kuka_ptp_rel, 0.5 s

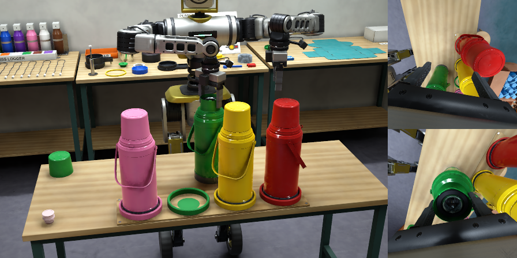R joints 99 19 -96 102 -82 85 -46, 393 -20 317, 0 0 -100, 79 61 0, 74. L joints 105 40 -90 87 -79 100 -55, 488 201 410, 1 0 -100, 97 -22 1, 97. Torso joints 467. Base. Camera 2063 -329 973, -90 13 -41, 15 99 -1

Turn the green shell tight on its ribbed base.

R: PTP_REL {A1 3.34, A2 4.53, A3 2.98, A4 3.38, A5 3.72, A6 3.41, A7 -0.79}
R: GRIP(63.8)
L: PTP_REL {A1 0.11, A2 0.11, A3 0.05, A4 0.40, A5 0.04, A6 0.03, A7 0.29}
